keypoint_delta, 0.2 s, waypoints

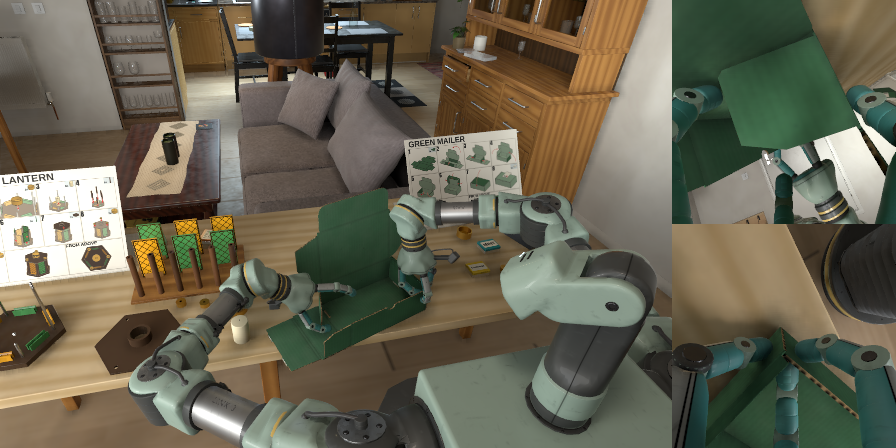R 226 754 799, 21 97 -10, -71 8 -70, 11, tips 0 -19 142, 15 10 141, 1 2 134. L 1 745 763, 75 58 32, -40 2 91, 112, tips 0 64 147, 55 -32 147, -55 -32 147. Base. Camera 1605, 1 56 83, 100 -1 0

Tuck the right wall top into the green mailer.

R497509502492501491507500506t500513495i486491493m496499503 L501512499496497516506500486t500495500i529496493m500500500 B500500500
